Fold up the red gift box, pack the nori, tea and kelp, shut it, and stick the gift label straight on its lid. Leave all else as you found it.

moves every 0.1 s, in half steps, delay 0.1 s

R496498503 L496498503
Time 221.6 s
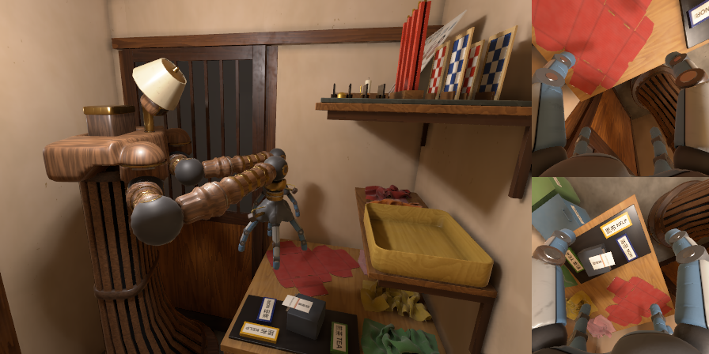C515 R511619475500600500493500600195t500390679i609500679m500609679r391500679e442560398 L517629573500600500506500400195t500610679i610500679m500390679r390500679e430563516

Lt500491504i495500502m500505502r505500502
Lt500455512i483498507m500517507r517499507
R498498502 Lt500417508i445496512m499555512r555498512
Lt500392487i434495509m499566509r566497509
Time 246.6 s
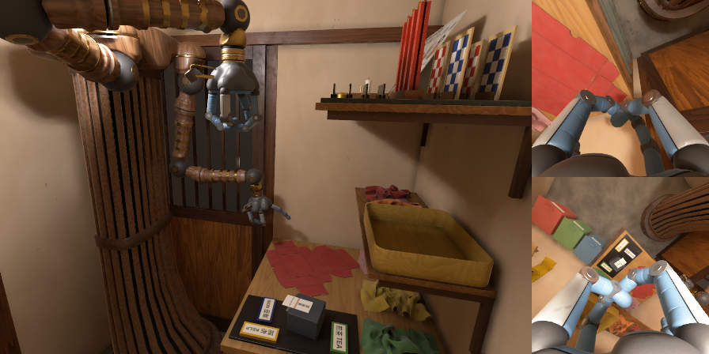C515 R482518441500600500526500597111t500509636i508499651m500640661r493497651e392459390 L502658601518598507402518489114t500493640i500496656m500360661r473500679e389585623

L485498498494496510500
L487498498494496510500
L487498498495496508500
L487498498495498508500
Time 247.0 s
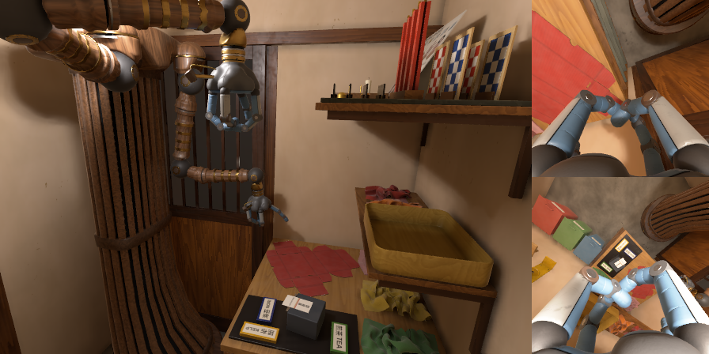C515 R482518441500600500526500597111t500509636i508499651m500640661r493497651e392459390 L500658600510599504402511485114t500494640i500496656m500360661r473500679e391586622

L490498499497498507500
L494498501498498504500
L494498501498498504500
hold
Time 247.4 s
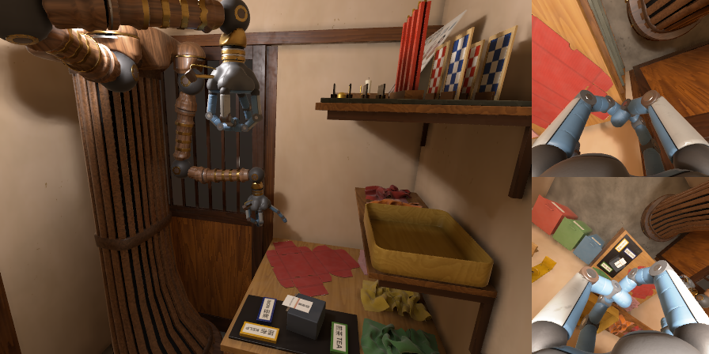C515 R482518441500600500526500597111t500509636i508499651m500640661r493497651e392459390 L497658600506600501402506483114t500494640i500496656m500360661r473500679e391586622

hold
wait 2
R500498504
R501498506
R505498509501500497500
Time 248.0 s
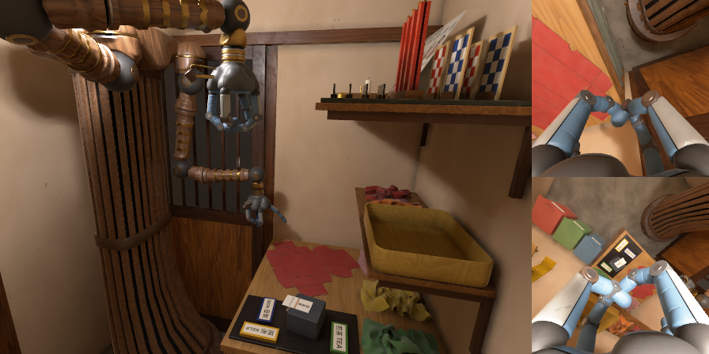C515 R482518441500600500526500597111t500509636i508499651m500640661r493497651e392459390 L497658599505600501402505482114t500494640i500496656m500360661r473500679e392586622

R511500510e513518499
R512500512501500497500e518524499
R514500512502500496500e519524500
R518500515502500496500e518526499
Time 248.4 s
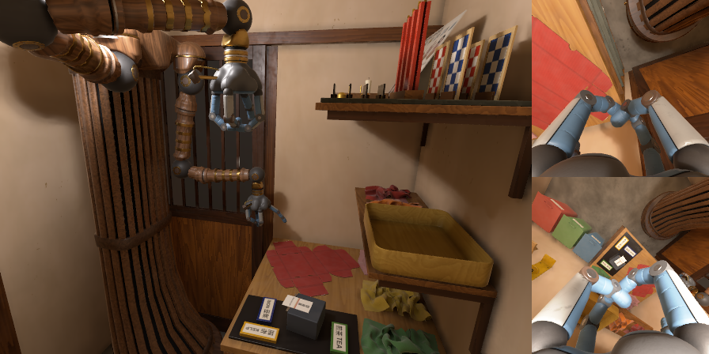C515 R484518443501600501526499597111t500509635i508499650m500640661r493498651e394462390 L497658599505600501402505482114t500493640i500496656m500360661r473500679e392586622

R519502517502500496500e527528502
R522502517502500496500e527528502
R526504520504500495500e527534502
R528504523504500495500e530538503
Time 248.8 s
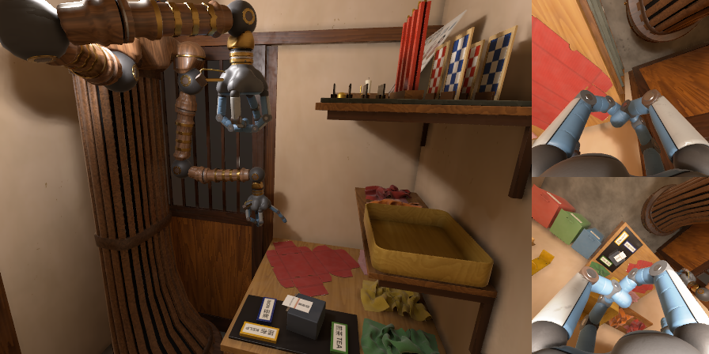C515 R489519445504600503526496596111t500509636i508499650m500640661r493497651e399468390 L497658599505600501402505482113t500493640i500497656m500360661r473500679e392586622

R529504525503500493500e534542506
R531506525503500493500e535542507
R532506527506502494500e536546509
R533506532506502494500e537550511
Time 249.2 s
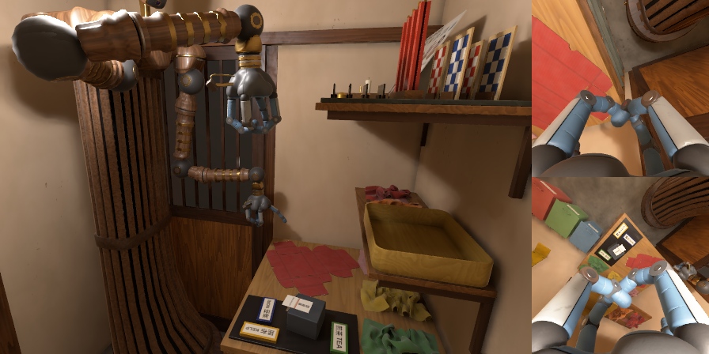C515 R496521450508599507526492596111t500509635i508500650m500640661r493498651e405476392 L497658599505600501402505482114t500494640i500496656m500360661r473500679e392586622

R534510533507502496500e541552515
R535512535507502496500e544554518
R536514537507502496500e546558522 L498500501
R536514537507504496500e541556522
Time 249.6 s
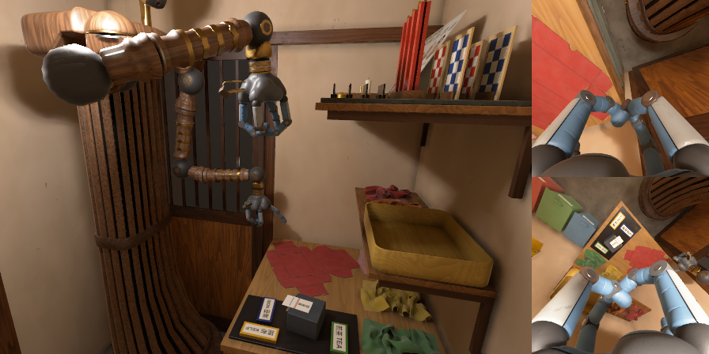C515 R504523456511599512527485595111t500509635i508499650m500640661r493497651e414487395 L497658599505600501402505482114t500494640i500496656m500360661r473500679e392586622

R533518541509504495500e542562528
R534520545510504497500e542564531
R534524545508504498500e546566538
R532526546509506499500e542566540
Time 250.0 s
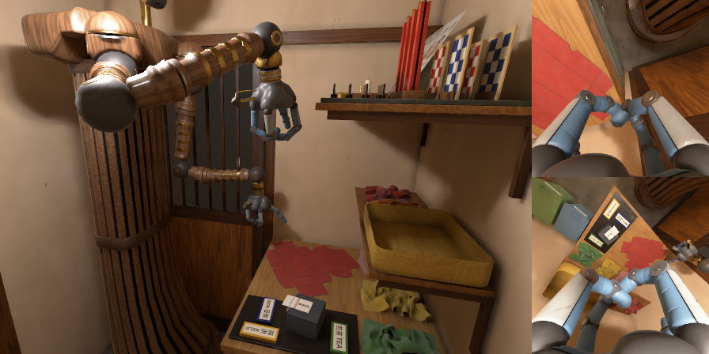C515 R513527465513597518529479593111t500509635i508500650m500640661r493498651e423500400 L497657599505600501402505483114t500494640i500496656m500360661r473500679e391586622

R532530551510506501500e539568542
R529532553510506501500e540568548
R526538555508506502500e536572553
R524540556509508504500e534570557
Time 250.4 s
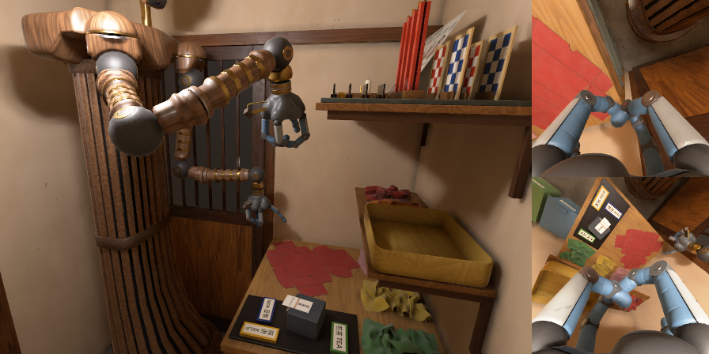C515 R520534475513596525534472590111t500509635i508499650m500640661r493497651e432515410 L497657599505600501402505482114t500493640i500496656m500360661r473500679e391586622

R520544558510508506500e530566559
R517550560510508508500e527566561
R512554563510508508500e526566566
R508558565508508509500e520568569
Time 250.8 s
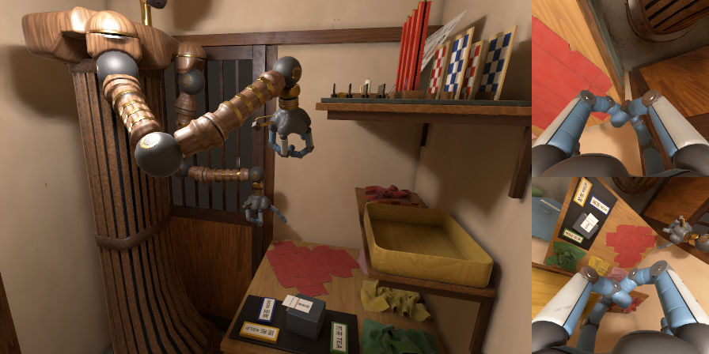C515 R525544487510594532540467585111t500509635i508500650m500640661r493498651e439530423 L497657599505600501402505482113t500493640i500496656m500360661r473500679e391586622

R502560566507508512500e517564571
R498564567507508512500e511562573
R493568570506508515500e505562574
R487570573506510518500e502560578
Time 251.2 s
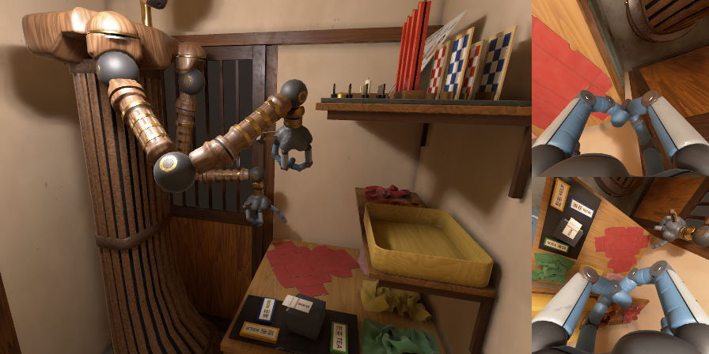C515 R526558501504593537548466581111t500509635i508500650m500640661r493498650e442545438 L497657599505600501402505482114t500494640i500496656m500360661r473500679e391586622

R486570574507514519500e499556580
R482572578506520522500e494554580
R477574579505524527500e493552581
R472574577504526530500e488548582
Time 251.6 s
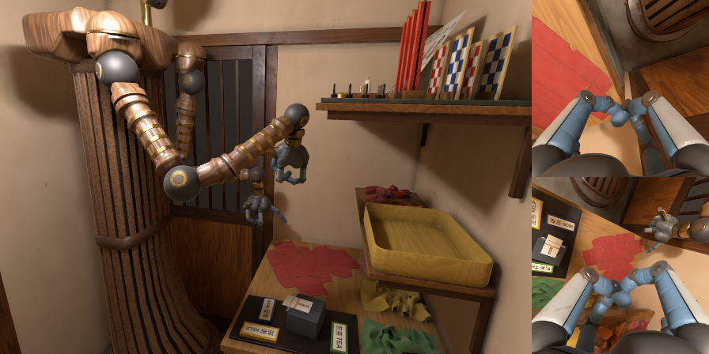C515 R523573518494590542562470573111t500509634i508500650m500640661r493498650e441557455 L497658599505600501402505482114t500494639i500496656m500360661r473500679e391586622

R468574575502526531500e484542579
R464576573500526531500e480538575
R461576567498526527500e475536571
R466572560496524521500e471534564
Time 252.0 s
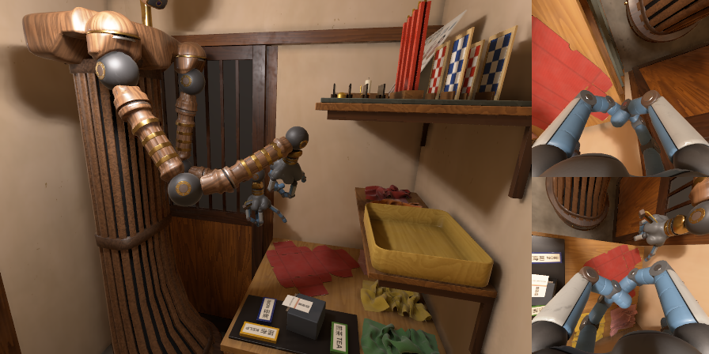C515 R517590534481586547580487558111t500510635i508500650m500640661r493498650e437567473 L497658600505600501402505482114t500494640i500496656m500360661r473500679e391586622

R476566549494520513500e472528559
R488562538492518507500e473524553
R496560525492518498500e472522547
R500558516490516494500e469522542
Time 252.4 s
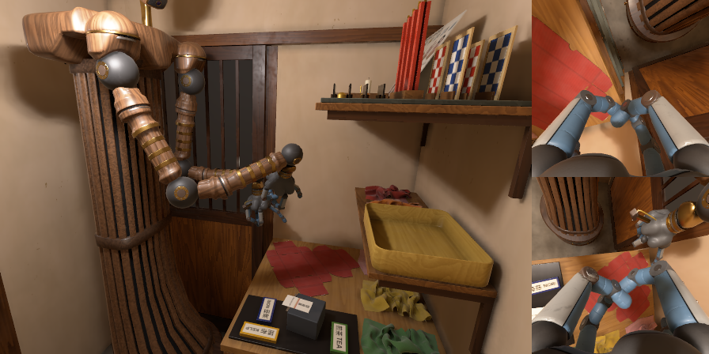C515 R512606546478586547590499544111t500509634i508500650m500640661r493498650e431574486 L497658600505600501402505482114t500493640i500496656m500360661r473500679e391586622

R501556509489514493500e470518539
R499556503488514491500e468516536
R498556497486512492500e467516531
R492556491484512493500e467516527
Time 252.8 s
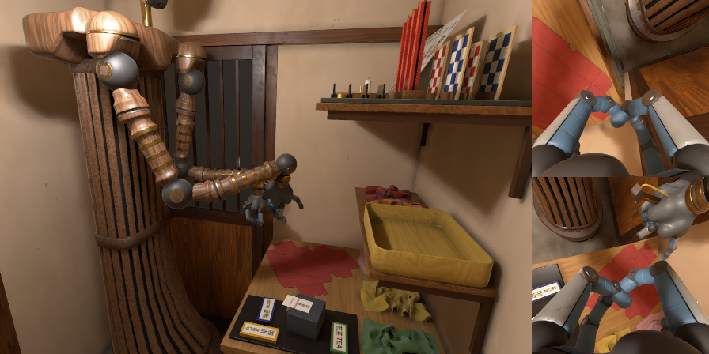C515 R513619548486590542594499534111t500510635i508500650m500640661r493498650e423578495 L497658600505600501402505482113t500493639i500496655m500360661r473500679e392586622

R489556486484510493500e465514523
R487552482484510493500e466512520
R485552479484508493500e466510518
R483550475484508496500e467510515
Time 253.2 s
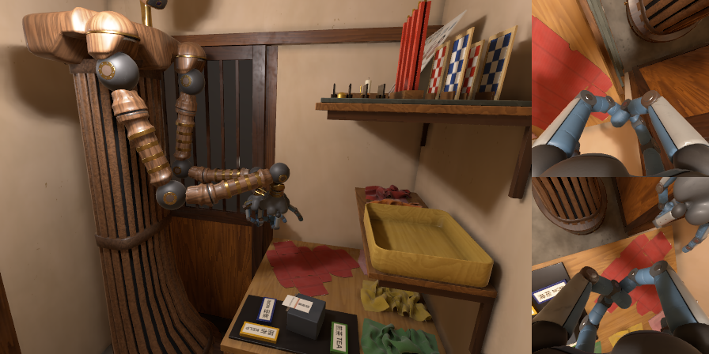C515 R511632545492594532596499526111t500509634i508500649m500640661r493498650e416582500 L497658600505600501402505482114t500494639i500496656m500360661r473500679e392586622

R482546474484506496500e470510513
R479544473484506496500e471508510
R480542470484504496500e472506507
R479538468486504497500e474506506
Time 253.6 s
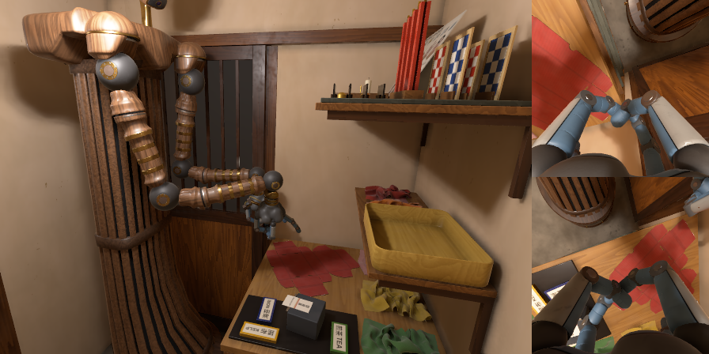C515 R508643539496598521598499521110t500510635i508500649m500640661r493498650e408584503 L497658600505600501402505482114t500494639i500496656m500360661r473500679e392586622

R479534468487504498500e475506505
R480530470486504497500
R483526471487502498500
R484524473487502498500
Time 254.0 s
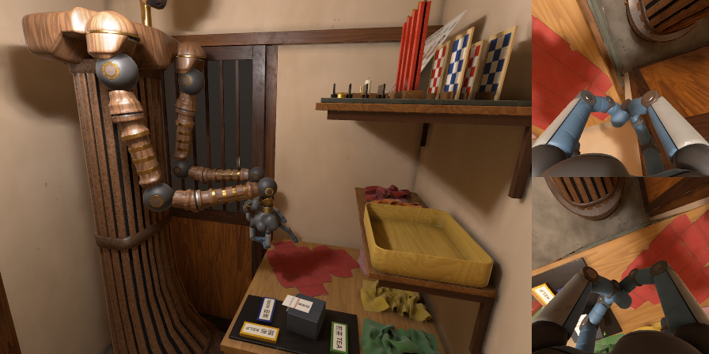C515 R504650533498599513598499519111t500509634i508500649m500640661r493498650e402585504 L497658600505600501402505482114t500494639i500496656m500360661r473500679e392586622

R486520476489502497500
R485516479490500499500
R487514482493500500500
R491510485495500499500
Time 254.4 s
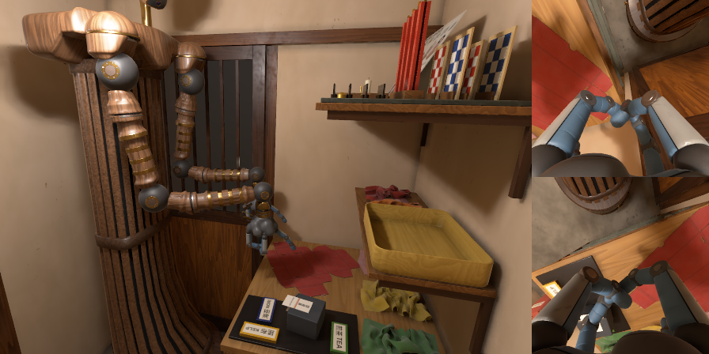C515 R501656526499600504598500518110t500510634i508500649m500640661r493498650e399586504 L497658600505600501402505482114t500493639i500496655m500360661r473500679e392586622

R493508488495500499500
R493504492
R495502496
R496500498
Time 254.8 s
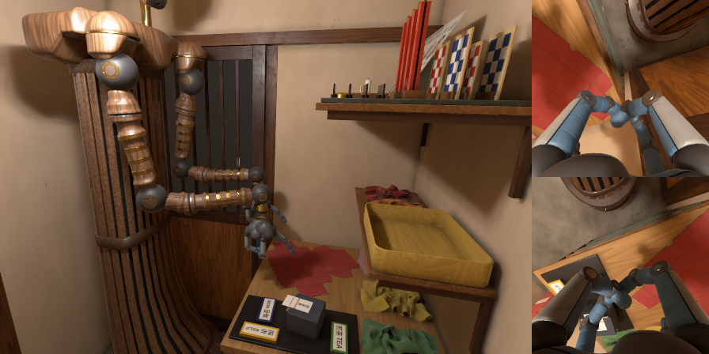C515 R500658523500600500598500518111t500509634i508500649m500640661r493498650e397586503 L497658600505600501402505482113t500493639i500496655m500360661r473500679e392586622

hold
hold
hold
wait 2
R498500497
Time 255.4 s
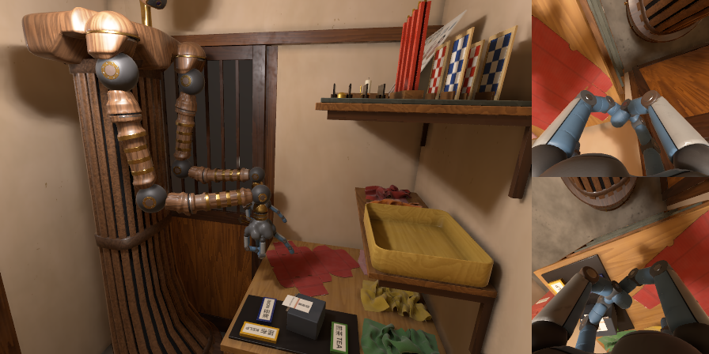C515 R499658523500600500598500518110t500510635i508500649m500640661r493498649e397586503 L497658600505600501402505482114t500494639i500496655m500360661r473500679e392586622

hold
R496498498
hold
hold
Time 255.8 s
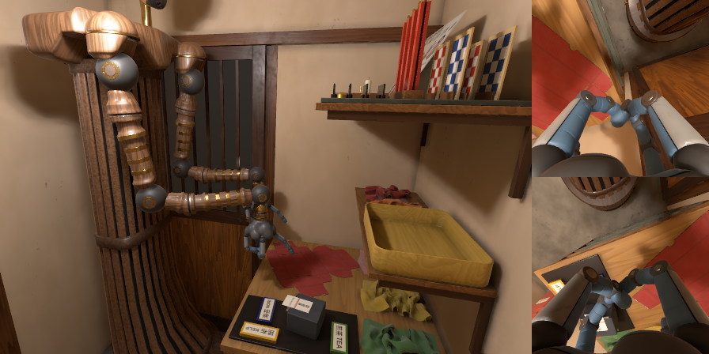C515 R499658523500600500598500518111t500509634i508500649m500640661r492498650e397586503 L497658600505600501402505482114t500494639i500496655m500360661r473500679e392586622

R497500499 L497500499
R499508498e503510505 L497508499e502510496
R499522498e503524505 L498522501e502524496
R497536502e504536502 L498536501e503538498
R497548499e503540501 L499546498e502542499
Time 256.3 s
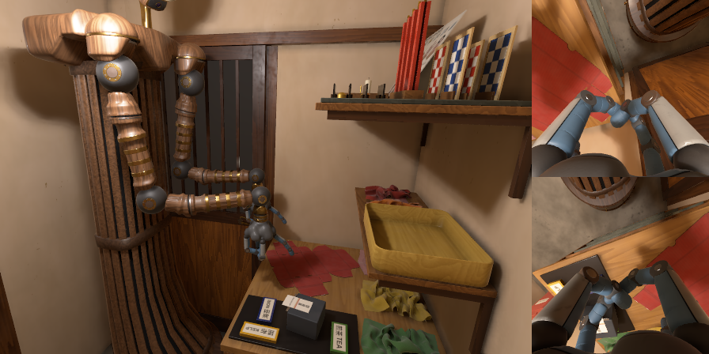C515 R499661523500600500598500518111t500509633i508500649m500640661r492498649e397589504 L497660600505600501402505482114t500493639i500496655m500360661r473500679e392588621

R497550499e503540501 L499548498e502542499
R499542498e503540501 L497542499e503540501
R499536498e503540501 L497538499e503540501
R498538501e503540501 L497540499e502540499
